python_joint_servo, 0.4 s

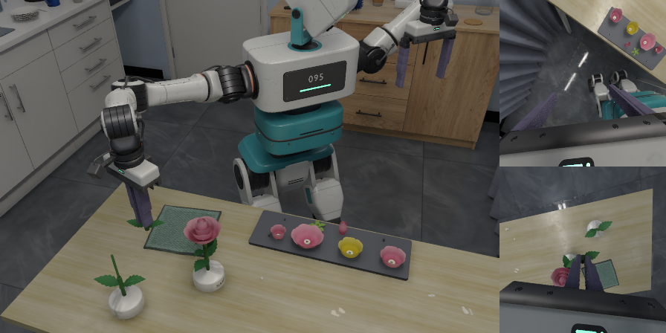R joints 131 72 -115 69 -83 108 -124, 423 -571 287, -1 1 -100, -87 -49 0, 10. L joints 0 127 42 118 -37 101 -132, 270 272 398, 0 0 -100, 0 -100 0, 128. Torso joints 311. Base. Camera 1239 -588 994, -76 26 -59, 35 94 -4
right.servo_j([2.282, 1.254, -2.006, 1.202, -1.453, 1.881, -2.167])
right.gripper.move(0.010)
left.servo_j([-0.003, 2.221, 0.733, 2.051, -0.649, 1.761, -2.307])
left.gripper.move(0.128)
torso.move(0.311)
base.move(0.000, 0.000, 0.000)

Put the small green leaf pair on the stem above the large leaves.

right.servo_j([2.222, 1.223, -2.004, 0.922, -1.518, 1.849, -2.459])
right.gripper.move(0.008)
